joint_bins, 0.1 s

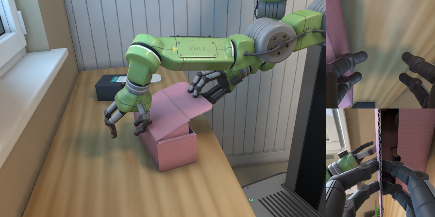R joints -48 -28 34 104 -34 -72 -106, 504 2 951, 95 -2 -31, -31 1 -95, 0, tips 19 -7 145, 18 5 146, -18 6 145, -18 -7 145. L joints -10 50 17 31 47 -98 -139, 725 2 896, 21 -34 -92, 98 5 20, 50, tips 18 39 146, 18 -28 146, -18 -38 146, -18 39 146. Torso joints 683. Base. Camera 871 718 1326, -31 -83 -46, -93 37 -6

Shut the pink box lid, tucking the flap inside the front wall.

129 131 124 125 116 136 132 0 128 128 128 128 128 128 128 124 123 128 126 131 128 128 128 128 128 128 128 135 128 128 128 128 126 128 128 128 128 128 128 128 128 128 128 128
